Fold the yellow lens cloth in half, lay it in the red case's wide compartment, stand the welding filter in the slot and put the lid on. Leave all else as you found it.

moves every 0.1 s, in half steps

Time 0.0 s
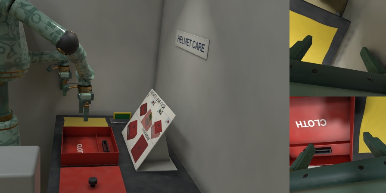C517 R437645617500600499464501593110e427546560 L391640695500600499464501593110e326582665

hold
Le494502510
Le488502525
Le485502535
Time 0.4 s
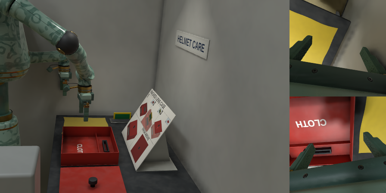C517 R437645617500600499464501593110e427546560 L391640695500600500464500593110e325583667

hold
hold
hold
hold
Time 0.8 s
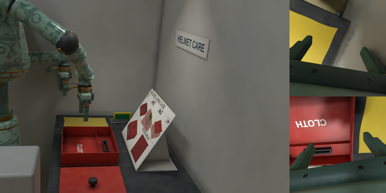C517 R437645617500600499464501593110e427546560 L391640695500600499464501593110e324583670

B500498501
B499493504
B497486509
B496478513
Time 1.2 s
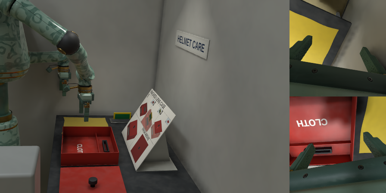C517 R438645615500600499462501593110e428546559 L390640693500600499462501593110e324583667

B495472516
B494466519
B493461522
B492457525
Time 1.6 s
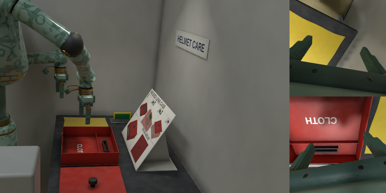C517 R440645606500600499457501590110e434546551 L389640681500600499457501590110e324583653

B492455527
R499498497 B492453528
B492452528
B492452528
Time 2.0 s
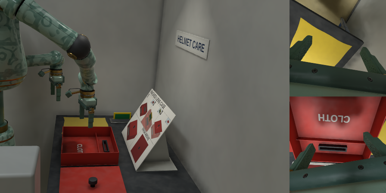C517 R445645595500600499450501587110e443546539 L387640666500600499450501587110e325583633

B492453527
B492455526
B493459524
B494463521
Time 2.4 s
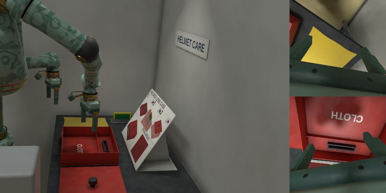C517 R449645586500600499444501583110e452546529 L387640653500600499444500583110e327583614

B494469518
B495475515
B497481511
B498487507
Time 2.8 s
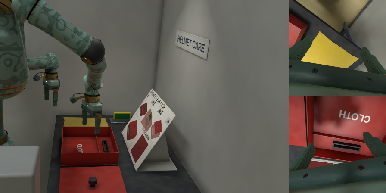C517 R452645580500600500441501581110e458546524 L387640644500600500441500580110e329583603

hold
hold
hold
hold
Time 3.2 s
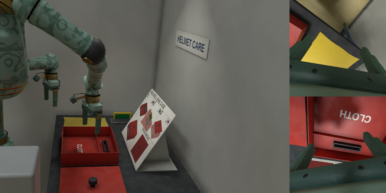C517 R453645580501600499440501580110e458546523 L387640644500600499440501580110e330583601

hold
hold
hold
hold
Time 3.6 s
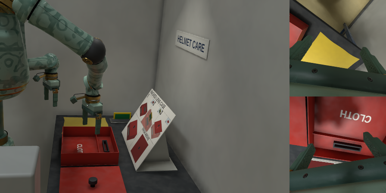C517 R453645580500600499440501580110e458546523 L388640643500600499440501580110e330583601

hold
R498496503500504500500 L504510498503508499500
R498490508500508500497 L510522494505520499497
R497482517501514503500 L517538494511538497500
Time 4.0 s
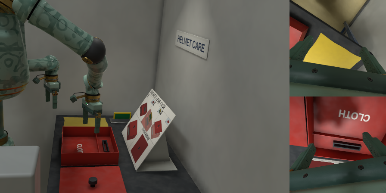C517 R453643581500600499443501582107e458546523 L389643643501600502448499585107e329583603

R495476525500518504497 L525548496517552494500
R495472529500522504500 L530546504524558491497
R495472529501522503500 L533534510526560487495
R494472527501522503500 L535520515529562486500
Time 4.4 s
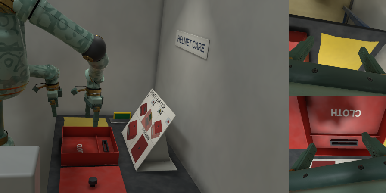C517 R452638587498600500457499590104e458544526 L395652644511598516486486598102e324582611

R494472527502522504496 L534510522533562487500
R494472527501522503500 L535502527536560486500
R495474525500522504500 L535496532536560486496
R494474527500522504500 L532492532537558489500
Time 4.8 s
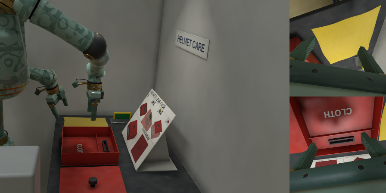C517 R451633592496600501470498595100e458543529 L402653648528592529521465591098e319580620

R494474527501522503495 L531490534538558490497
R496472528501522503500 L531488534537558491500
R496470528501522503500 L530486536539558492500
R493470528501522503500 L529488538540558495500
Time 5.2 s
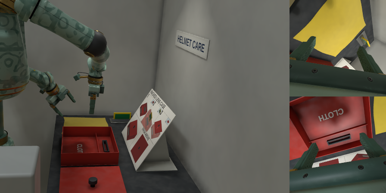C517 R450627598493600502488497599095e458541532 L409650656550578538553438558095e317577629

R493470528501524503495 L528490535539558497495
R495470529500524504500 L527490534537558500500
R495468529498524503497 L525492533538558501497
R492466530501526503500 L524494530537558503500
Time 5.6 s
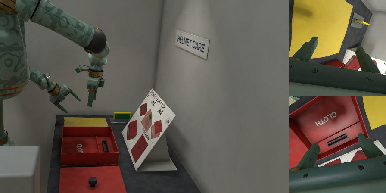C517 R449620605492600503506497600087e457539535 L414649663565568534568428513087e319572639

R492466530501526503497 L523498527534558506497
R491466532501526503500 L522498526533560507500
R493466533499526502497 L520498525533560507497
R494466531499528502500 L519498523532560509500
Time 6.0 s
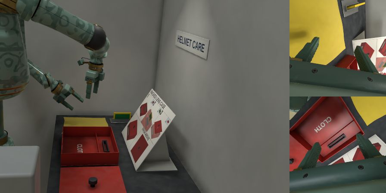C517 R447613611491599505525497597081e456537539 L419649668574565519567434466081e324566647

R491466532501528503497 L519496520529560510497
R492464530501528503500 L520492518528562512500
R492464530501526503500 L518490517528562512500
R494464531501526503500 L518484517528562512500
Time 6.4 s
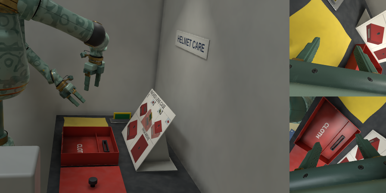C517 R446606618490599508543497590078e455534543 L423648672573568500547449428078e334559654

R491464532501528503494 L516478516528562512494
R489462531501528503500 L518466517530562513500
R491462532501528503500 L516458516530560513500
R491464532501528503500e486492520 L516448521530560513500
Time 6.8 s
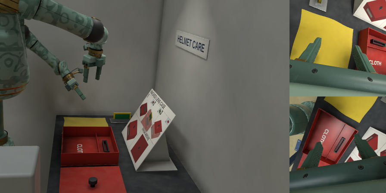C517 R444599624490599510559498581072e453531548 L426642676566574486517468407072e344551658

R490464529501528503495e487494518 L515440522531560513495
R490464529502526501500 L517426523534558513500
R492464530502526501497 L516418525536556514497
R490464529502528501500 L514408529535556515500
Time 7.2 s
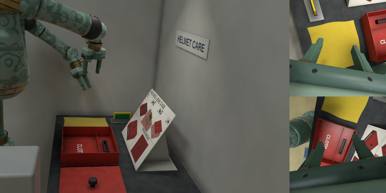C517 R442591631491599513575498566064e451529552 L430626682549585480473494404064e350538664

R491464527501528503497 L513400530536556518497
R489464526502526504500 L511394529537554519500
R491464527503526502497 L511390529537554519497
R489464526502526501500 L506388529535552520500
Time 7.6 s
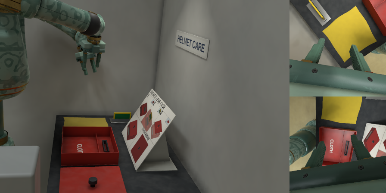C517 R441584637492598516587499550058e448526556 L432604689531594489437512423058e356520668

R489466526502524501497 L504386530534552522497
R491464527503526502500 L499386530532554525500
R491462527503528502497 L495390525528554528497
R489462526503528502500 L487402518521554528500
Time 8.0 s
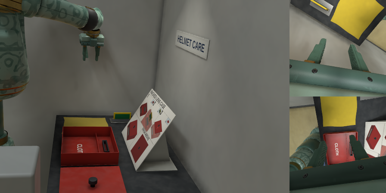C517 R439577643494598519595500532052e445522560 L431581696513599502411512455052e361504667

R489462526503526502500 L481418512514552529500
R490470522503522502500 L482446503506542522500
R494480515503514502500 L487470499501528514500
R496490507502506501500 L492490498498514508500
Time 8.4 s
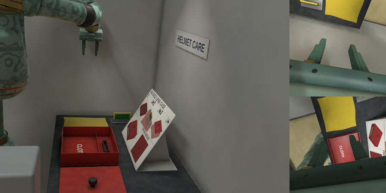C517 R437571647495598522598501519052e443519563 L428571698500600504402501480052e365496664

hold
R501500498 L500500496
hold
hold
hold
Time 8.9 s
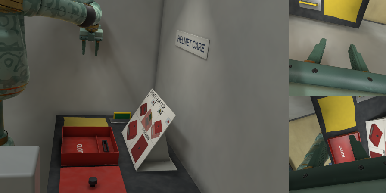C517 R437571647495598522598501519052e443519563 L428571697499600503402500481052e366496663

hold
L500502500
R500506500e501506498 L500506500e498514503
R498514499e503510499 L499512497e496522502
R498520499e503516499 L498522499e496526502
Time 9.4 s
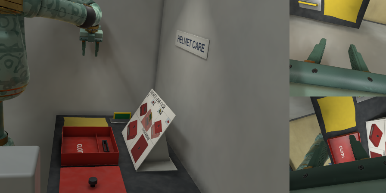C517 R437573647495598522598500519052e443520563 L428573697499600503402500481052e365499664

R498526499e503520499 L500528500e499530502
R501534498e503528499 L500534500e499538502
R501542498e504536500 L498542499e498544503
R500548500e504540500 L498548499e498548503
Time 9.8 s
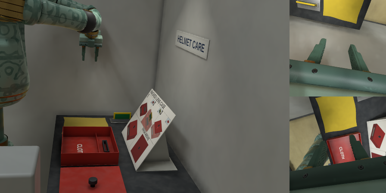C517 R437580647495598522598500519052e443525563 L428580697499600503402500481052e365506664

R498554499e503544499 L498554499e499552502
R498554499e503544499 L500554500e501552503
R498546499e503540499 L501546498e501548503
R500540500e504538500 L501540498e498544503
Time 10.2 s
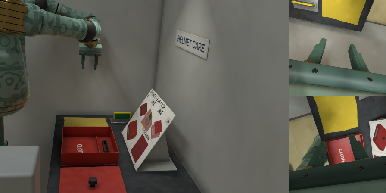C517 R437591647495598522598501519052e444534563 L428591697499600503402500481052e365517665

R498544499e504542500 L498544499e498544503
R498546499e504544500 L498546499e498546503
R500546500e504542500 L500544500e498546503
R501544498e506542501 L500544500e500546504
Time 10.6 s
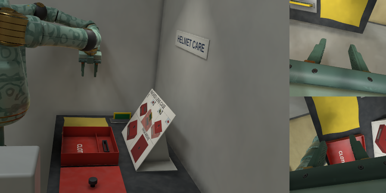C517 R437599647495598522598500519052e445543563 L428599697499600503402500481052e365526666

R499546497e507544500 L499546497e500546504
R498546499e506544501 L499548497e499546506
R500544500e506544501 L498544499e499546506
R500546500e506544501 L499544502e499546506
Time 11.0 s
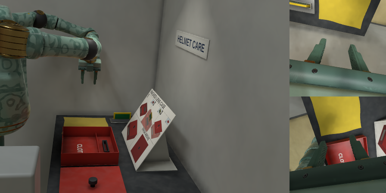C517 R437610647495598522598501519052e446552563 L428610697499600503402500481052e364536667

R500544500e507542500 L500544500e499544506
R499544497e509542501 L499546497e499544506
R499542497e509540501 L499544497e499542506
R498542499e508540502 L500540500e499542506
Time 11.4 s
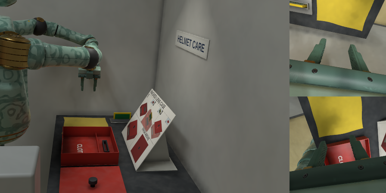C517 R437620647495598522598500519052e448561563 L428620697499600503402500481052e364545668

R498540499e508540502 L500538500e498542508
R500540500e508540502 L498540499e498540508
R500538500e508538502 L498540499e498538508
R498540499e508538502 L499540497e500540507
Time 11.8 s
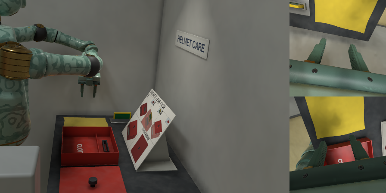C517 R437628647495598522598501519052e449569564 L428629697499600503402500481052e363553670

R499538497e509536501 L500538500e500538507
R501534498e509532501 L498534499e500534507
R500532500e510530503 L498530499e499530506
R498536499e510536503 L498534499e499536509
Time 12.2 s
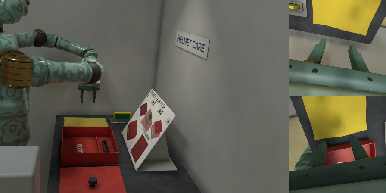C517 R437636647495597522598500519052e451576564 L428636697499600503402500481052e363560671

R498538499e511536502 L500538500e499538509
R500538500e511536502 L500540500e499538509
R501538498e511536504 L499538497e499538509
R499538497e512536503 L498536499e498538511
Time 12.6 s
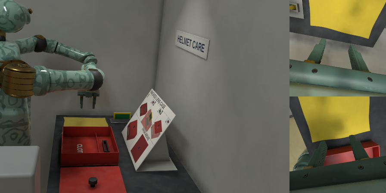C517 R437644647495598522598500519052e453584564 L428644697499600503402500481052e362568673

R498538499e511536504 L498538499e498540511
R498536499e511536504 L498536499e498538511
R500534500e511534504 L500534500e498536511
R500536500e511536504 L501536498e498538511
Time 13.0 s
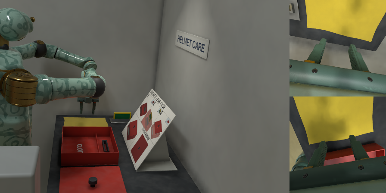C517 R437651647495598522598500519052e456591565 L428651697499600503402500481052e361575676

R498538499e514536504 L499538497e498538511
R501536498e516534505 L498536499e497538512
R501530498e516530505 L498528499e495536513
R498520499e512524503 L500520500e496530511
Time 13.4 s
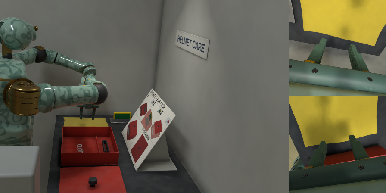C517 R438659647495597522598500519052e459598566 L428659697499600503402500481052e360583678

R497514498e508514502 L499514497e499520506
Re503502502 L498506499e498510503
hold
L498500499
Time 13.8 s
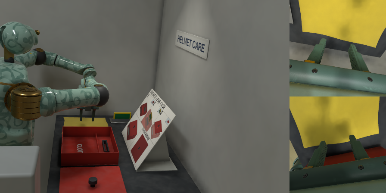C517 R437661647495597522598500519052e460599566 L428661697499600504402500481052e360586679

hold
hold
R497508498 L493508496
R492520498 L486518492
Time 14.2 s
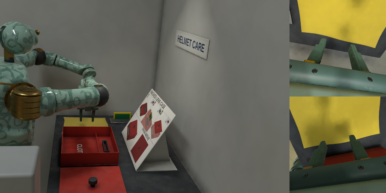C517 R437662647495597522598500519052e460600566 L427662697499600503402500481052e360586679

R485538498501502498500 L472536488
R482552499 L467550486
R484560500 L472558488
R491558499 L485558494
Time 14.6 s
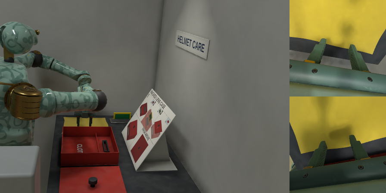C517 R434673647496597522598500518052e458605567 L421672695499600503402500481052e355590681

R498546499 L495546497
R500530500 L499532497
R499516497
L500504500
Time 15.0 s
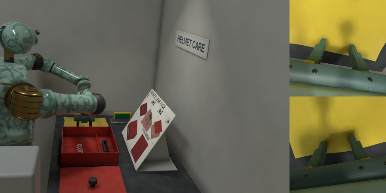C517 R434678647496597522598500518052e457610567 L421678694499600503402500481052e356594681

R498504499500500500497
hold
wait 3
L498500499
R501504498 L498504499
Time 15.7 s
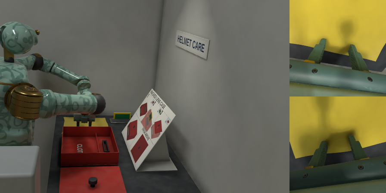C517 R434678647496597522598500518049e457610567 L421678694499600503402500481052e356594681

L500506500
R501506498 L500506500
L500506500
L500506500
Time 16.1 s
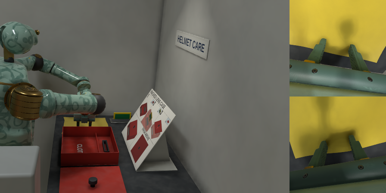C517 R434678647496597522598500518049e457610567 L421680694499600503402500481052e356595681

L500506500
L500508500
hold
hold
L500508500500502500497
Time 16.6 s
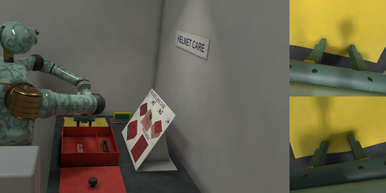C517 R434678647496597523598500518049e457610567 L421680694499600503402499481052e356595681

L500508500500502500509
R501506498500500500491 L500506500502500501490
L501506498
R502508497498500499490 L501506498500500500490
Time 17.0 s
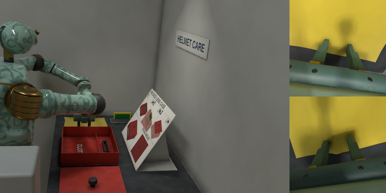C517 R434678647496597523598500518041e457610567 L421680694498600504402499481040e357595681

L502506497
R501506494498500499490 L500506496500500500490
hold
R503506495500500500490 L500506496500500500490
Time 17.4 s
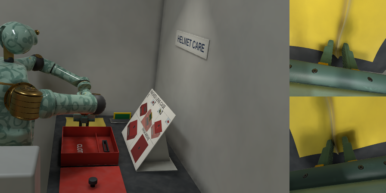C517 R434678646496597523598499519021e457610567 L421680694498600504402499481021e357595681

R504506493 L501506494
R504508493497500501494 L501506494500500500494
R504508493497502501494 L501506494500500500494
R507506492498502499500 L501506494
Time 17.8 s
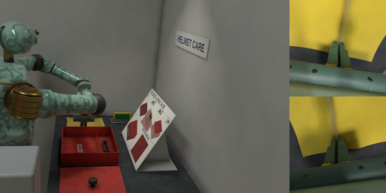C517 R433678646496597523598500519004e458610566 L421680694498600504402499481003e357595681

L502506492
R507508492
hold
hold
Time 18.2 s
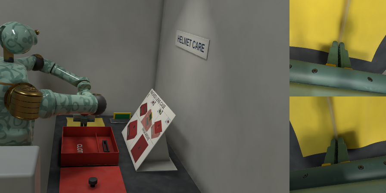C517 R433678646496597523598500518004e458610566 L421680693498600504402499481003e357595681

R500496493497500501500 L495494493
R493480492 L488480493498500503500
R483456493496500502495 L480454495498500503500
R473438494498500503500 L471438495497500505500
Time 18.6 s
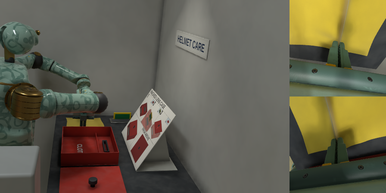C517 R432672644495597522598501518002e459607566 L419674692497600503402497482003e355592682

R466430494498498503500 L466430494
R469430494498498503500 L466430494499500506500
R469430494497500505500 L466428494499500506500
R469430494497500505500 L466428494499500506500
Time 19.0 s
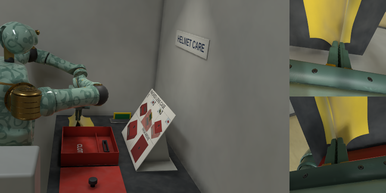C517 R425658644492597521598504519002e459599567 L412659691493600502402494482003e347583682

R471430495497498505500 L466428494497500505500
R475438495 L474436497497500505500
R503474502499500502500 L502472504499500502500
R534514508501500498500 L533512507502500497500
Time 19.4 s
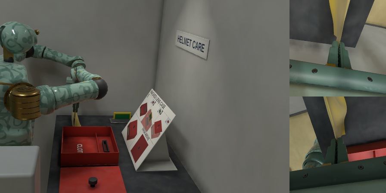C517 R422648643490597520598506519002e458592568 L408650691491600501402492482003e343578682

R554546510500502496500 L551542511501500494500
R556554511501502494500 L553552512501500494500
R552554509501502494500 L551554511502500492500
R552554509501500494500 L552554509503500490500
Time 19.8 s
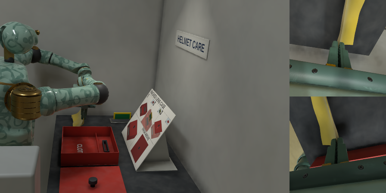C517 R433658646493598520598503519002e460597567 L419660693496600502402496482003e353584681

R553556508502500492500 L554554510503500490500
R552556509502500492500 L553554512502500492500
R550552510501502494500 L551550511502500492500
R548546509501502494500 L547546511503500490500
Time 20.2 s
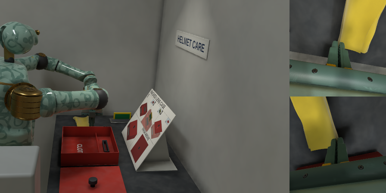C517 R445671648498598521598498518002e459604566 L431672696502600503402502481003e362592679

R540538507501502494500 L542538508502500492500
R534530506501500494500 L533532507502500492500
R528524504 L527524506
R521518503502500497500 L520518505503500495500
